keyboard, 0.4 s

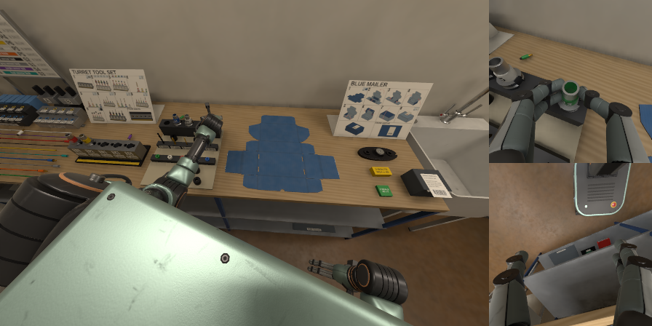R 307 690 -18, 0 100 1, -91 0 42, 126, tips 0 -75 146, 12 74 147, -12 74 147. L -178 600 677, -20 58 79, 97 0 24, 19, tips 0 18 145, 12 -16 146, -12 -20 147. Base. Head 24 57. Camera 737, 0 84 55, 100 0 0

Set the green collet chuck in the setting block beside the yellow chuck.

L> r51 s1 x15
